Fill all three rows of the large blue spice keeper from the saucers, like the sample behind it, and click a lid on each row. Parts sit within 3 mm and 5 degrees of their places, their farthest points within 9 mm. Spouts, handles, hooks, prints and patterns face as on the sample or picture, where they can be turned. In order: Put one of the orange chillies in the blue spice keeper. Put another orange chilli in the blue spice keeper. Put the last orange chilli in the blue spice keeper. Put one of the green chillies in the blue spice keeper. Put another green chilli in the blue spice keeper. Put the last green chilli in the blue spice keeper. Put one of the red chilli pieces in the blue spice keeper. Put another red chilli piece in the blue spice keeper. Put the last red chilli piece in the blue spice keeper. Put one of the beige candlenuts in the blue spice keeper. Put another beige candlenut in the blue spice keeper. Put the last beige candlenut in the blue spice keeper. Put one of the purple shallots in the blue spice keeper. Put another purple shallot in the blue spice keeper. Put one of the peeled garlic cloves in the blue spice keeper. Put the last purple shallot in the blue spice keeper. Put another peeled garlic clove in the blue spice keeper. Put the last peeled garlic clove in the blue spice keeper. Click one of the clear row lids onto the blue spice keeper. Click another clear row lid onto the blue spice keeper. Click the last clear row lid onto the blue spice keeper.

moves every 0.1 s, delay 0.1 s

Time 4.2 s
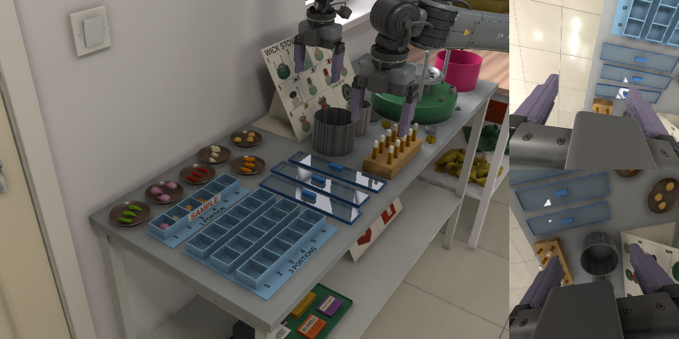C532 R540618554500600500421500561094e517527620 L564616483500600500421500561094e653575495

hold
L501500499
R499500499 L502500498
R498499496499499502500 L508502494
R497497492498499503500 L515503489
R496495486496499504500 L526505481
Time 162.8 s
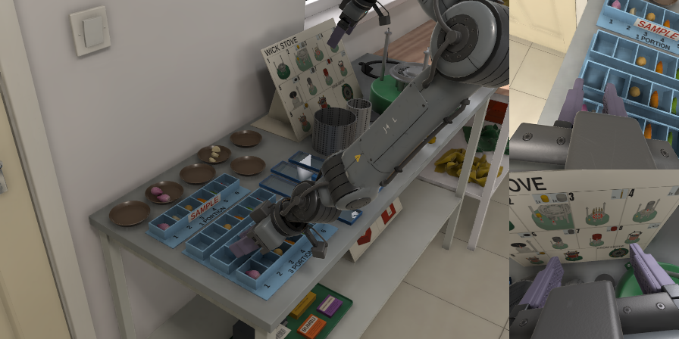C532 R564619629466587535554488583094e659549640 L493663448440573532547500588030e571547405

L466503543493497486500
L462503548492497484500
L460502549492497483500
L460502548492497483500
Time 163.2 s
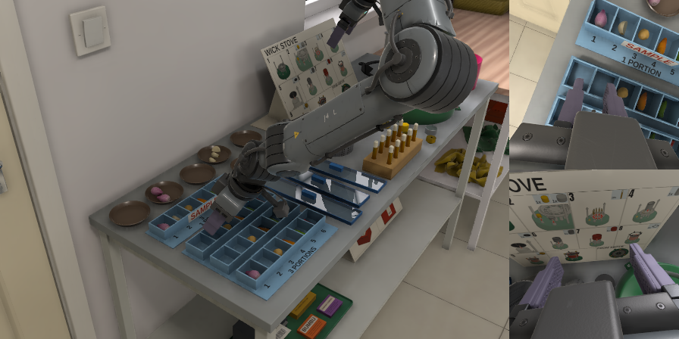C532 R564618629466587535554488583094e659549640 L475664470458589520543499590030e550560410

L462502546492498484500
L464501544492498484500e453542555
L465500543493497484500e460544571
L467500544494498485500e461536578
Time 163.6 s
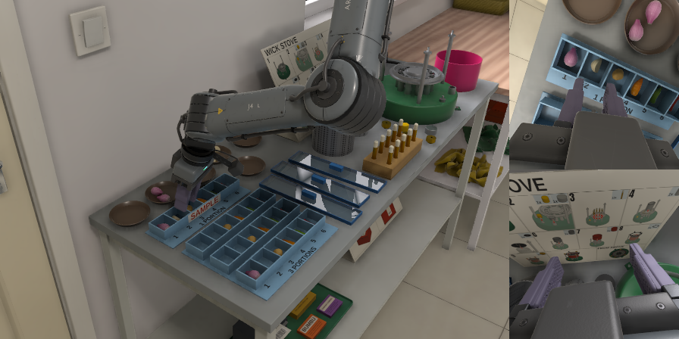C532 R564618629466587535554488583094e659549639 L461664487477597509539501592030e534574425

L470501543495498486500
L475500536496498488500
L481499526496499491500
L488500516497500494500
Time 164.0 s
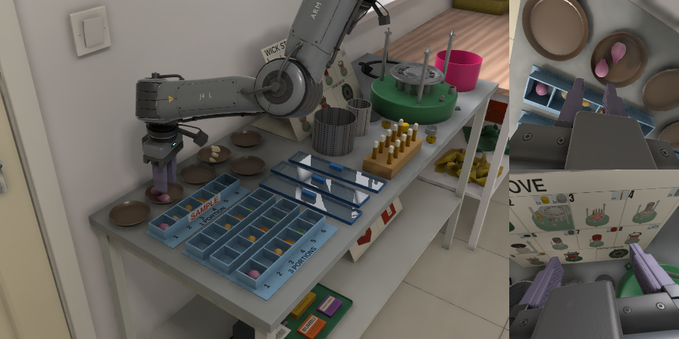C532 R564618629466587535554487583094e659549639 L448665504496600502536500593030e516584456

L494500509499500497500
L498500503
hold
hold
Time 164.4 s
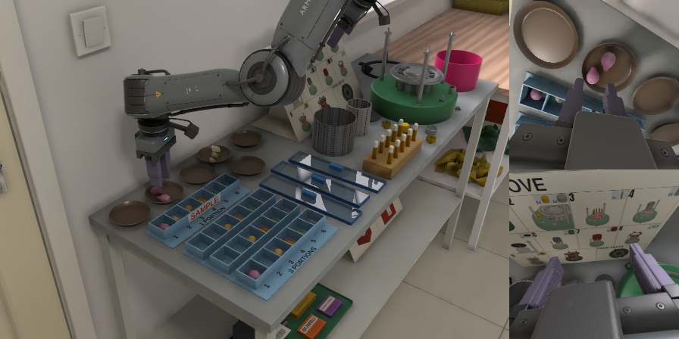C532 R564618629466587535554488583094e659549639 L446665507500600500536500593030e510582464

hold
L501501500498500501500
L501504501496500501500
L502509501493501502500
L502512501490501504500
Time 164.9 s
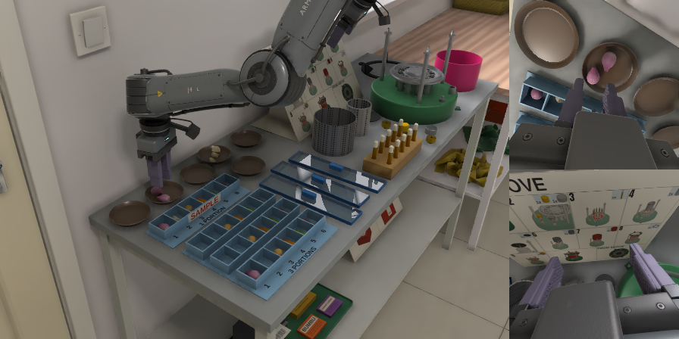C532 R564618629466587535554488583094e659549639 L446666507499600496536505593030e509582465

L502515500491501504500
L501517499494500503500
L499516498
L499514498
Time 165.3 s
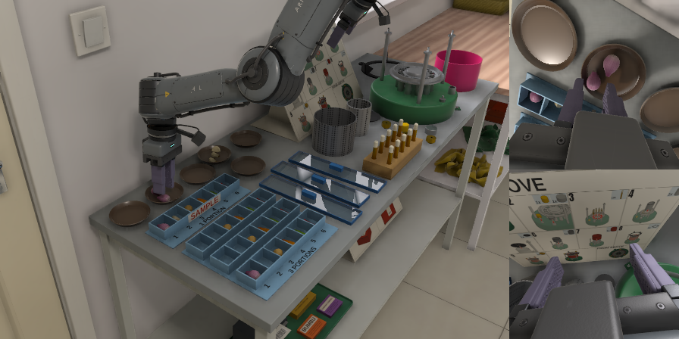C532 R564618629466587535554488583094e659549639 L447673507494599484537517592030e508582465

L499510498
L500505499
hold
L500501500
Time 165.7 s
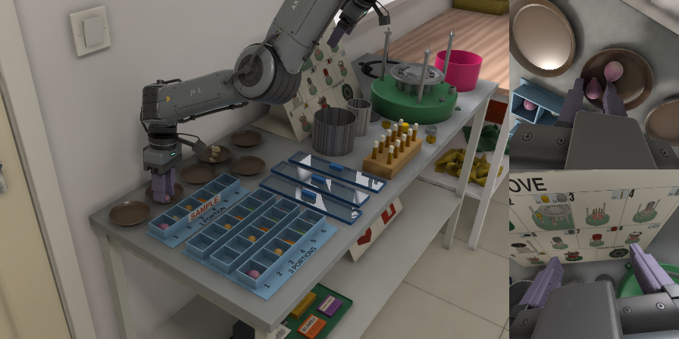C532 R564618629466587535554488583094e659549639 L446676506494599484536517592030e507581465

L500501500500500500490
L500500500
hold
hold
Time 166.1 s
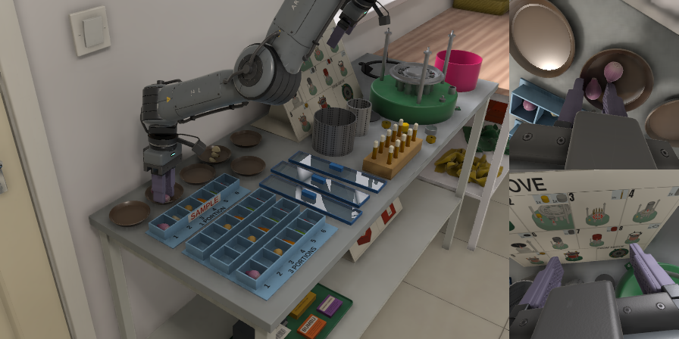C532 R564618629466587535554488583094e659549639 L446676506494599484536517592021e507581466

hold
hold
L500496500
L500491500
